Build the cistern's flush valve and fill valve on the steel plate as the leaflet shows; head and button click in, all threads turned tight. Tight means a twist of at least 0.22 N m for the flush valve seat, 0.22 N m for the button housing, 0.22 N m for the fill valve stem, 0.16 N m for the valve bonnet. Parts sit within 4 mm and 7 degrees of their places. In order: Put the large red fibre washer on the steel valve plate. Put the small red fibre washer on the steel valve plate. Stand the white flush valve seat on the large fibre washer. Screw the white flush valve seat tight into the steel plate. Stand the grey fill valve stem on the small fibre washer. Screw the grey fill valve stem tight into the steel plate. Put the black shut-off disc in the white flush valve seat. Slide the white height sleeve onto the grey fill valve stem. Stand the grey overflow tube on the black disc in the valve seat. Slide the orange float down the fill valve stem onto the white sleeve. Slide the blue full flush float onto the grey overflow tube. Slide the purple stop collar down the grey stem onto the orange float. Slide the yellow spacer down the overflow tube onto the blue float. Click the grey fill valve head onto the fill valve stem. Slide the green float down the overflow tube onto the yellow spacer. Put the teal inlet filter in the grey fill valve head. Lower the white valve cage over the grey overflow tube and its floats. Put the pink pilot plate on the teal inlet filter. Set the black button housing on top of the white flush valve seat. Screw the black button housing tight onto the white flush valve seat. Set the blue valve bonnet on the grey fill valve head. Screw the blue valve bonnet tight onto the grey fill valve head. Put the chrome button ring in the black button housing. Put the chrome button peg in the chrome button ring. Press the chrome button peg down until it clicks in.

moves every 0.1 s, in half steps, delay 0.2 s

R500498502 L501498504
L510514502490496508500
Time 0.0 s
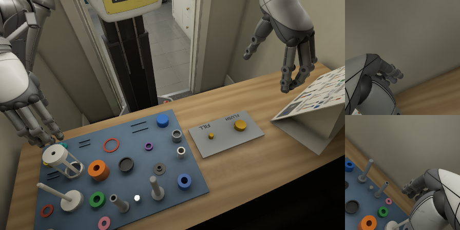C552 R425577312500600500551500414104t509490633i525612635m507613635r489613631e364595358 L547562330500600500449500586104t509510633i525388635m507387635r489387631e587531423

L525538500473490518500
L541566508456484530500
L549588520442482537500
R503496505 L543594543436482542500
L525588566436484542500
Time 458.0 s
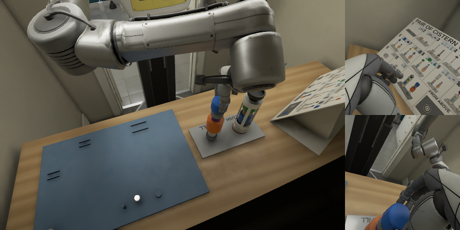C552 R530594336499600499534501594040t514522634i525578635m506577635r489545561e441543331 L592614400523546414403500474104t509510633i525388635m506387635r489387631e544610520

R496500502500608498500t501515498
R498498504500604496500t500514497
R498500504500598496500t500514497
R498500504500594496500t500515497
R498500504498596498500t500515497
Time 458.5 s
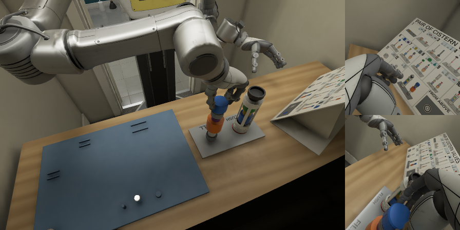C552 R529594336499600500596501528040t514522634i525578635m506577635r489546560e419547331 L592614400523546414403500474104t509510633i525388635m506387635r489387631e544610520

R500500504498602498500t500514497
R500500504498608500500t500514497
R500500504498612500500t500514497
R500500504498614500500t500514497e581544515
R500500504498610500500t500514497
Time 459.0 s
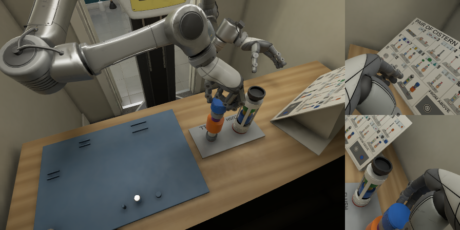C552 R529594336500600501586500450040t514522634i525578635m506578635r489546560e419557334 L592614400523546414403500474104t509510633i525388635m506387635r489387631e544610520

R500498504498594502500t500514497e590516513
R500498506500570504500t500514497e572488503
R498498506500538504500t499514497
R498498504t499514497m501494499
R498498504500502502500t499514497
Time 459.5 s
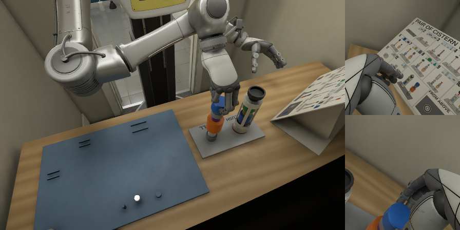C552 R529594336501600500523500403040t514522634i525579635m506578635r489546560e439563337 L592614400523546414403500474104t509510633i525388635m506387635r489387631e544610520

Rt499514497
Rt499509498i500494499m500496499e502492498
Rt500502500i500499500m500499500e500484494
Rt500499500i500501500m499500500
Rm500501500e500490496
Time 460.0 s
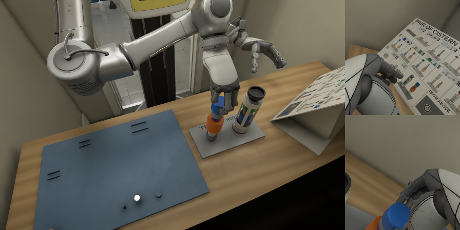C552 R529594336500600499522500402041t514522634i526579636m507579635r489546560e440562337 L592614400523546414403500474104t509510633i525388635m506387635r489387631e544610520

Rt500499500
Rt500499500i499500500m500501500
R498500502t499496500i499503500m500503500
Ri500505500m500505500r500498504
Rr500497507
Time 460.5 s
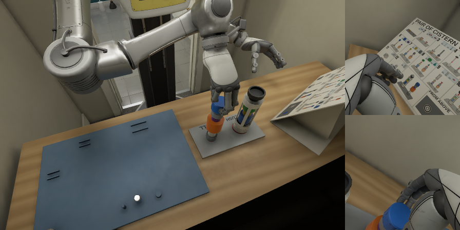C552 R529594336500600500522500403045t514520634i525581636m507581635r489546560e440560336 L592614400523546414403500474104t509510633i525388635m506387635r489387631e544610520

Ri500501500m500501500r500498508
R498498502500494500500r500499506e492486494
R498498502500472500500i500499500r500500504e471470485
R498498502500444500500
R496498500500420498500e422482487
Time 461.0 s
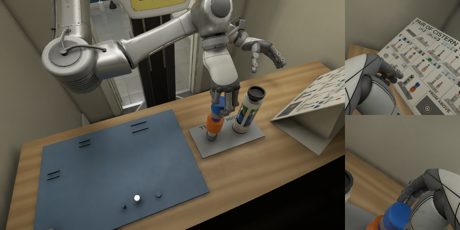C552 R530595337499600500530500405051t513517634i525585636m507584635r489543570e438558335 L592614400523546414403500474104t509510633i525388635m506387635r489387631e544610520

R494498500500404498500r500500501
R494498500502396498500
R498496502502396498500
R498496502502398498500
R498496502502402498500
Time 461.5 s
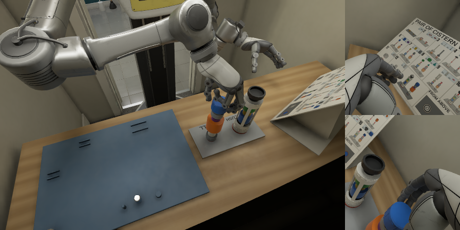C552 R529595337498600500586501448051t513517634i525585636m507584635r489543571e423552332 L592614400523546414403500474104t509510633i525388635m506387635r489387631e544610520

R498496500502410496500
R500496498502418496500
R500494498502424498500
R500494500502422500500
R500496502502414500500
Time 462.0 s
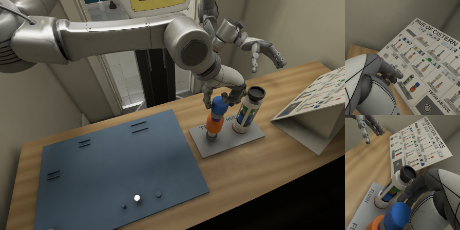C552 R529595336500600499597501526051t513517634i525585636m507584635r489543571e417537330 L592614400523546414403500474104t509510633i525388635m506387635r489387631e544610520

R502496504502406500500
R502496504502400500500
R502496504502396500500
R500498504502396502500
R500496504500400502500e611480518
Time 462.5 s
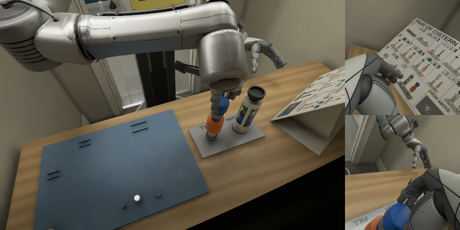C552 R529595336501600500541500591051t513517634i525585636m507584635r489543571e437537330 L592614400523546414403500474104t509510633i525388635m506387635r489387631e544610520

R500498504500414502500
R498496504500436502500
R496498504500466502500
R496498502498488502500
hold
